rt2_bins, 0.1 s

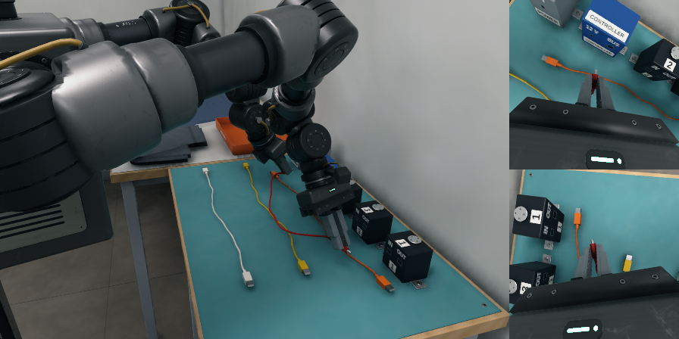R 547 -167 65, 8 -51 -86, -99 -16 0, 11. L 624 158 77, 57 4 -82, 7 -100 0, 10. Base. Camera 96 -634 522, 43 79 -43, 88 -48 0

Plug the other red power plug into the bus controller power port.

0 130 137 131 128 128 142 255 130 135 130 128 127 124 254 128 128 128
